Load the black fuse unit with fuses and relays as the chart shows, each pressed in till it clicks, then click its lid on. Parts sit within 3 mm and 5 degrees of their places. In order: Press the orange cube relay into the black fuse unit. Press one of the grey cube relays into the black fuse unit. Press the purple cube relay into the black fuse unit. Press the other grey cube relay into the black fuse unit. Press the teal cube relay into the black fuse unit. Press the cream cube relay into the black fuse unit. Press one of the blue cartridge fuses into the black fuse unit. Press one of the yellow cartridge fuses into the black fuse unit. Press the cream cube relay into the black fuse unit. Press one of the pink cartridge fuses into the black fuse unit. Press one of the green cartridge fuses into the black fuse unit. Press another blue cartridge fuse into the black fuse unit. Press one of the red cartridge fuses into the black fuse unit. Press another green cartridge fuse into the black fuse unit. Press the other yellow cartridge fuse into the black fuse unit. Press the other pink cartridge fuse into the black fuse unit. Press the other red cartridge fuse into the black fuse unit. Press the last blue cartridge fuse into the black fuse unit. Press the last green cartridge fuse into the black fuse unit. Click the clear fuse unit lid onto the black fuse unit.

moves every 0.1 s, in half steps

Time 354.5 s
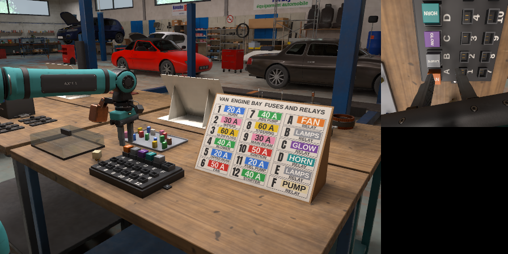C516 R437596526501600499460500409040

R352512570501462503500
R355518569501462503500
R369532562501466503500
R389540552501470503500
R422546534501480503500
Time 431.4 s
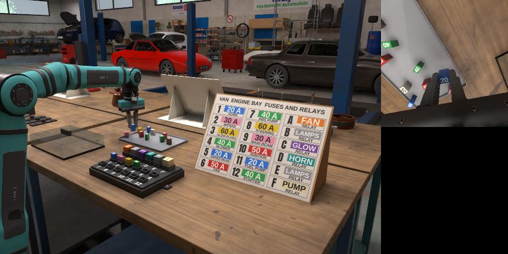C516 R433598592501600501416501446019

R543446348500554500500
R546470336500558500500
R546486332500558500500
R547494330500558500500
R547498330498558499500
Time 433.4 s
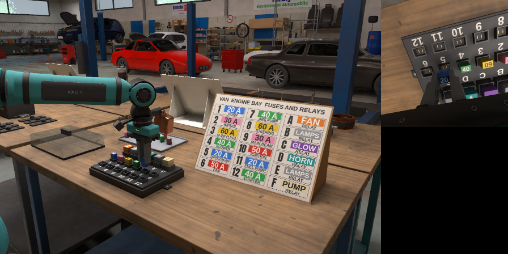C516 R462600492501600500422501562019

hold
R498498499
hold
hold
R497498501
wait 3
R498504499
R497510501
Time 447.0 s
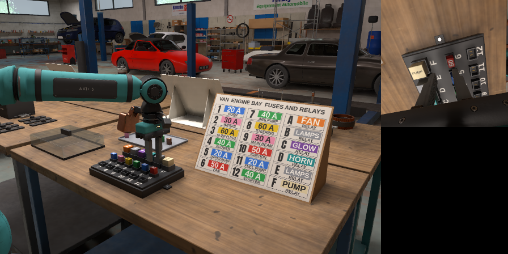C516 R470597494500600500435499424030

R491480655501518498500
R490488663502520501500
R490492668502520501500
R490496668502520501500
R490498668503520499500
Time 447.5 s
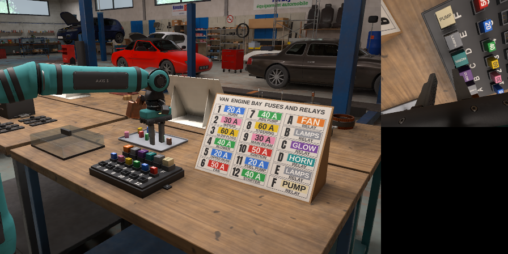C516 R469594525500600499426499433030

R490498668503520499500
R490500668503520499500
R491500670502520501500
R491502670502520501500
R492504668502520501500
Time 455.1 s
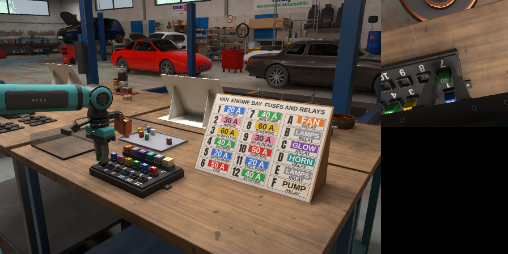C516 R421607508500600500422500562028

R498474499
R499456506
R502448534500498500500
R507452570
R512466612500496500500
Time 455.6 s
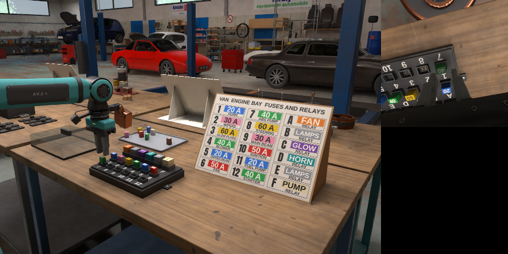C516 R422600513500600500421500562028

R516480645500496500500
R517492662500496500500
R517500671500496500496
R518504674502496501500
R517506676502496501500
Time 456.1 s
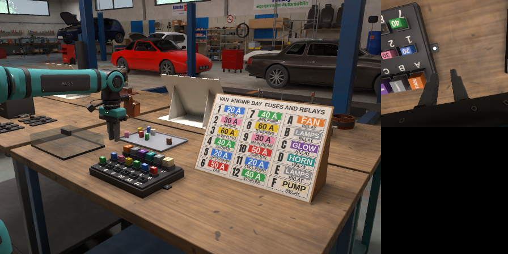C516 R425598543500600499420501559024

R517506676502496501500
R517506676502496501500
R519506677503496499500
R519506677503496499500
R519506677503496499500
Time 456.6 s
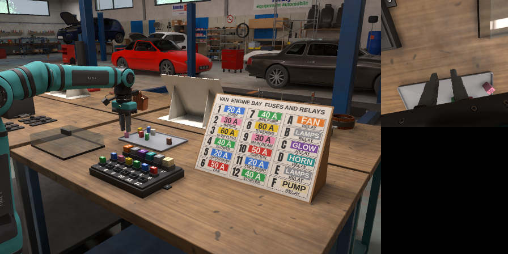C516 R429599578500600499418501557024

R519506677502496501500
R519508675502496501500
R519512672502496501500
R517518661502496501500
R514526644503496499500
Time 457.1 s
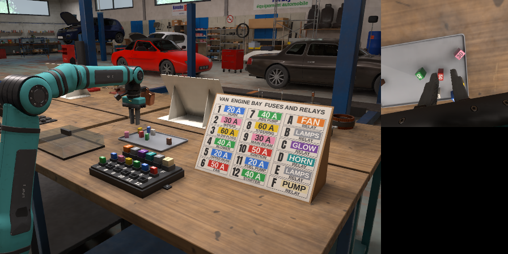C516 R433601612500600499416500555024

R511532603
R507534565
R503524530
hold
hold
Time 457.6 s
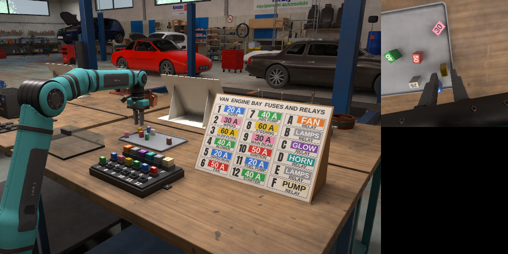C516 R434607626501600500416500554024

R501500498
hold
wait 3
R503496495
hold
hold
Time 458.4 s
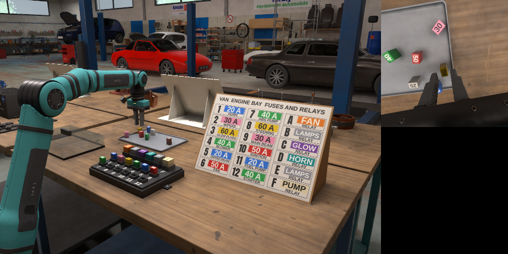C516 R434607626501600500416500554024

hold
hold
R501514498500498500500
R502530496
R502540496499498502500
R502538496
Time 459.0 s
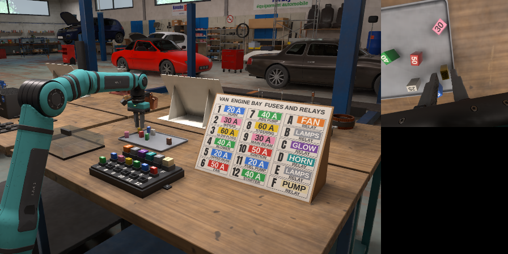C516 R434611626500600500415500553024

R501524498
hold
hold
R499498497500500500476
hold
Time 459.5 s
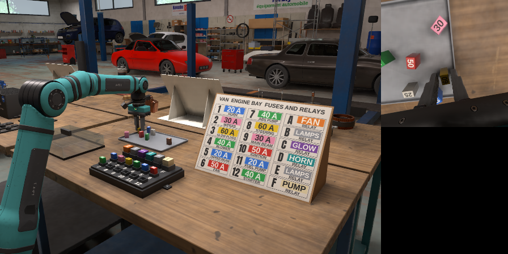C516 R435614626500600500415500553024

hold
hold
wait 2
R502470496
R501442489500498500500
R498406466500490500500
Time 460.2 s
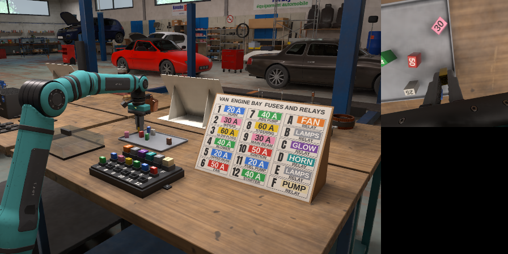C516 R435611626500600500415500553013

R498388435500478500500
R496392396500466500500
R495414365500456500500
R494444344500448500500
R493468331500444500500
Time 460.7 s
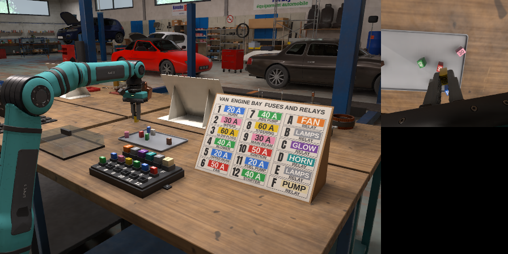C516 R434593607500600500405500532013

R493484327500442500500
R492492324498442499500
R492496324498442499500
R492498324498442499500
R491498326498442499500
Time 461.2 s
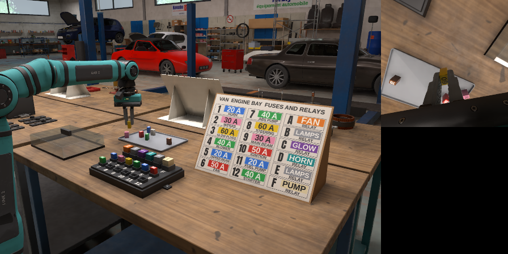C516 R432592573500600500400500493013

R491498326498442499500
R491498326498442499500
R492498324498442499500
R492500324498442499500
R491500326498442499500
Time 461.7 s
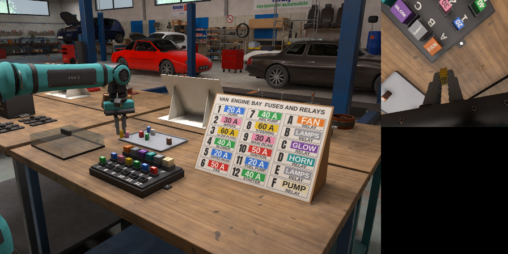C516 R431592539501600500411501454013

R491506326497444501500
R491512330497444501500
R494524349498450499500
R493536373498458499500
R495542416498472499500
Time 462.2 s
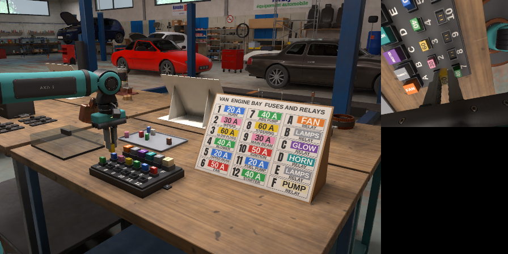C516 R430595508501600500433501426013

R498542453
R500528480
hold
R499504497
hold
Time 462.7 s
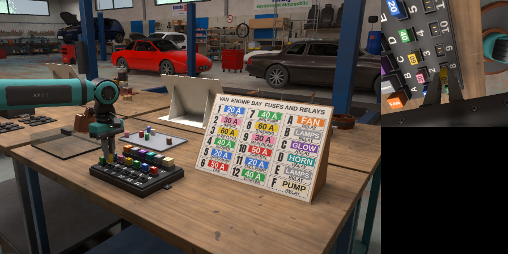C516 R430601502501600500438500421013

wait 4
R498498499
hold
hold
R498504499
R498512499
R498520499
R498524499
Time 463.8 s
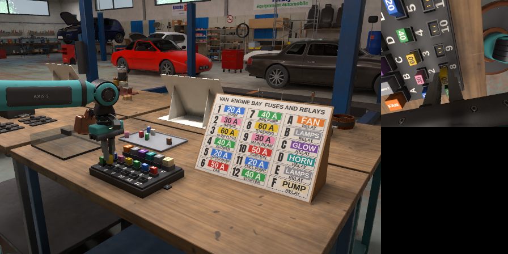C516 R429603502501600500438500421013

R498526499
R498528499
R498530499
R498528499
hold
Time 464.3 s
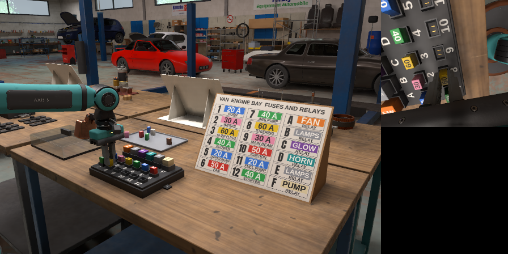C516 R430607502501600500438500421013

hold
R498506499
R497498501
R497494501
hold
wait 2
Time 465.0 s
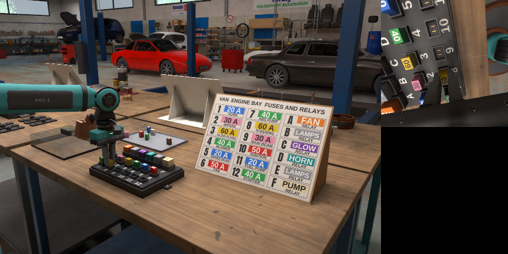C516 R430607502501600499438500421013

R498498499502500501510
R498500499502500501509
hold
R498498499
R498496499
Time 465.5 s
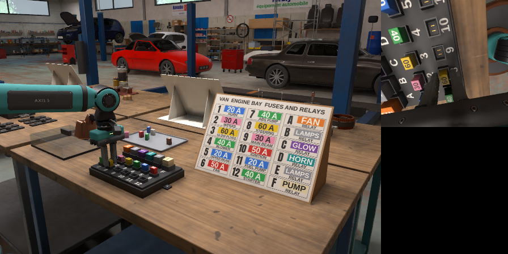C516 R429607502500600500438500421022

R498490499
R498474499
R496458503
R495450524500494500500
R494454555500488500503
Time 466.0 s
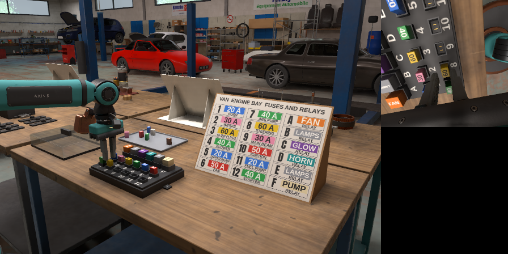C516 R429601504501600500439500421023

R493466596500480500500
R490478630500474500500
R487490651500470500500
R486496661500468500500
R485502663502466501500
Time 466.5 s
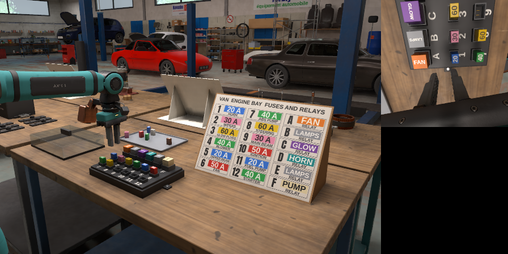C516 R427597530501600499454499411025

R484504665502466501500
R484506665502466501500
R484506665502466501500
R484506665502466501500
R485506663502466501500
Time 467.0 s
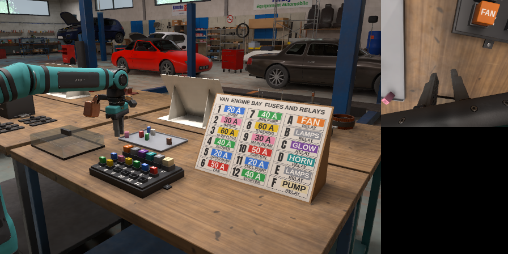C516 R425599562501600499476499403025

R487506664502466501500
R487508664502466501500
R487510664502466501500
R486514661502466501500
R488520649502468501500
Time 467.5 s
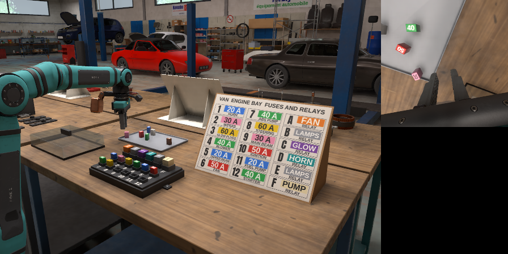C516 R422601595500600499499499400025

R488526629502472501500
R492532591
R496532556503488499500
R497524525
hold
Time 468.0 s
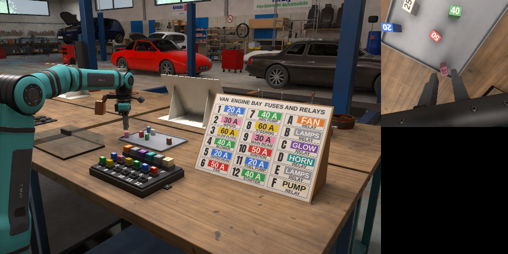C516 R421607610501600500510500400025

hold
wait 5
R502496496
hold
hold
hold
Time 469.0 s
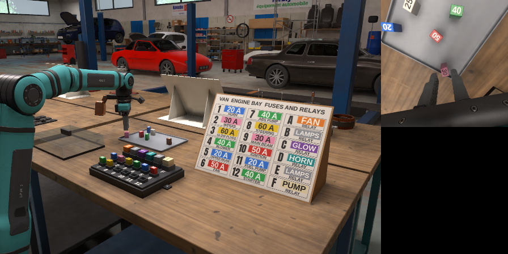C516 R421607610501600500510500400025

R502514496
R502532496499502502500
R502542496
R499538497
R499524497
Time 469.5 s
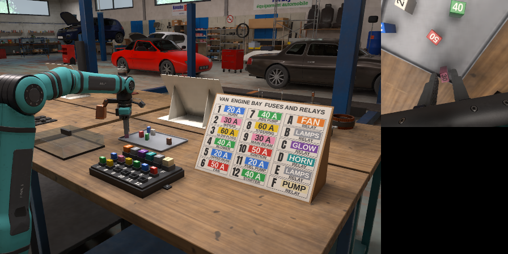C516 R421613610500600500509500400025

hold
hold
R502498496500500500475
hold
hold
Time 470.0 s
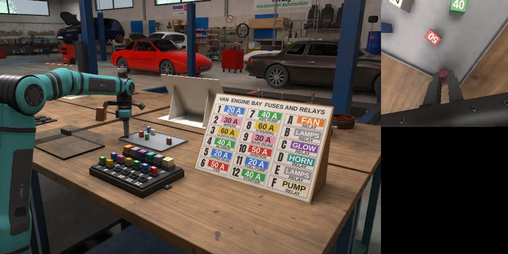C516 R421614610500600500509500400013

hold
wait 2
R499470497
R501438489
R504402464500506500500
R509384429500512500500
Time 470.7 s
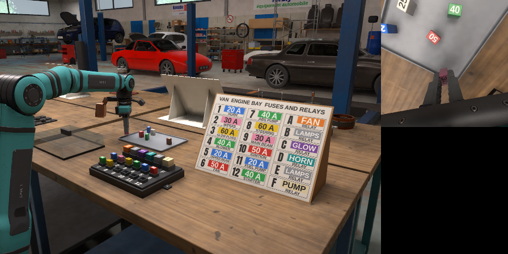C516 R421607609500600499509499400013

R514392390500520500500
R520416359500526500500
R524448337500532500500
R526472327500534500500
R524486321500534500500
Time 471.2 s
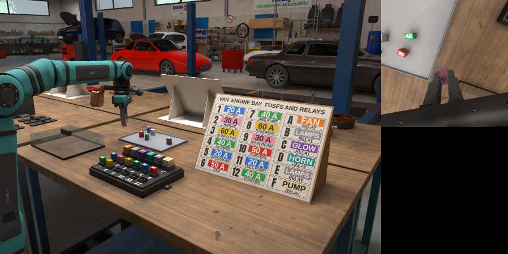C516 R425592583500600500491500400013

R524494321498534499500
R524496321498534499500
R525498320498534499500
R525498320498534499500
R525498320498534499500
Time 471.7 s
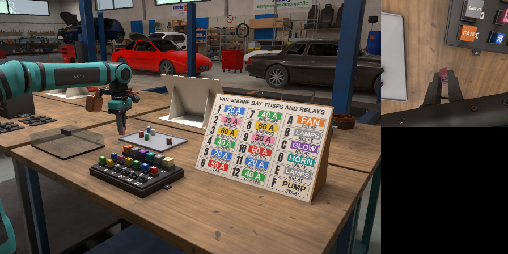C516 R430592548499600501469500405013

R524500321498534499500
R524500321498534499500
R524504321498534499500
R523510323498534499500
R522524340498530499500
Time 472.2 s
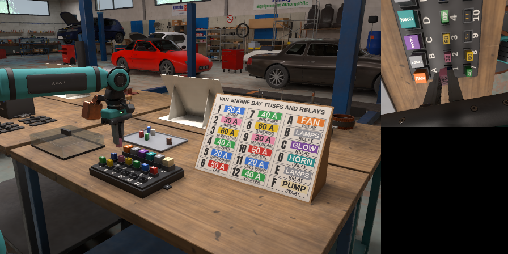C516 R435592513499600501448501415013

R517536364498526499500
R512544408
R507542448496510498500
R504530478
hold
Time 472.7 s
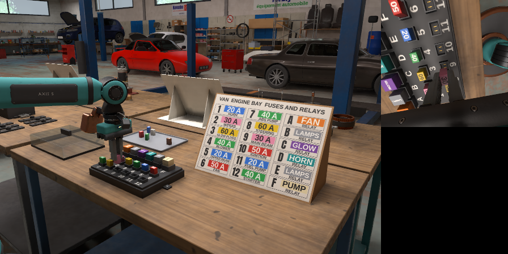C516 R438600496500600500438500421013

R500506496
hold
hold
R498498499
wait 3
R496498500
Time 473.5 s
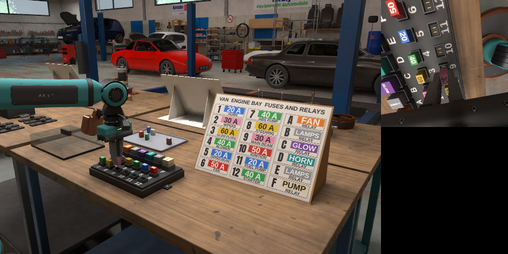C516 R438601495500600500438500422013

hold
hold
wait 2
R499504497503500499500
R499512497
R499520497
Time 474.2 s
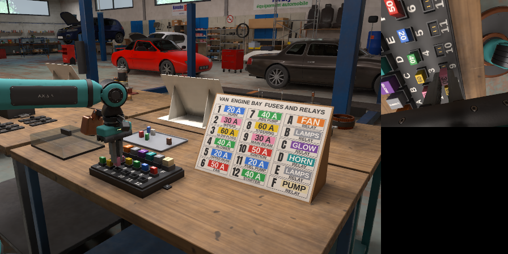C516 R438601495500600500438500422013

R500524500
R500528500
R498530499
R498528499
R498526499
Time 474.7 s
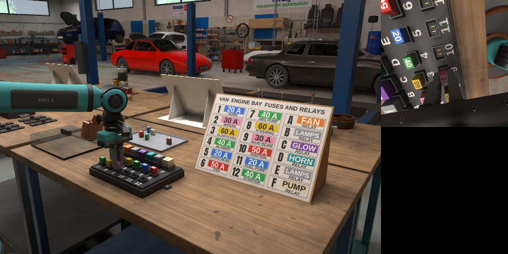C516 R438606495500600501438501422013

R498524499
hold
R498506499
R498496499
R498494499
hold
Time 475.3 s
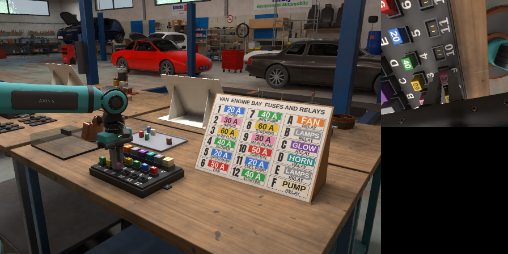C516 R438607495500600500438500422013

hold
hold
R498496499500500500510
R498498499500500500509
hold
hold
